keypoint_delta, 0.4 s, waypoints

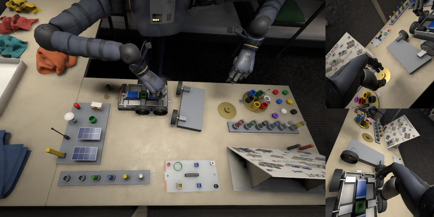R 4 613 403, 0 100 1, 88 1 -48, 33, tips 15 23 124, 24 71 126, 6 71 125, -10 40 66, -22 39 59. L 361 563 473, -1 100 0, 30 0 96, 27, tips 15 -26 125, 24 -68 126, 7 -67 125, -10 -41 66, -22 -40 60. Base. Camera 744, 6 89 46, 100 -6 0

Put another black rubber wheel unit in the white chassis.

R548503467520501513484501485t500500500i500499500m500499500r500500500l500500499 L523498500500499504504499494t500500500m500501500r500500499l500500499 B500500500
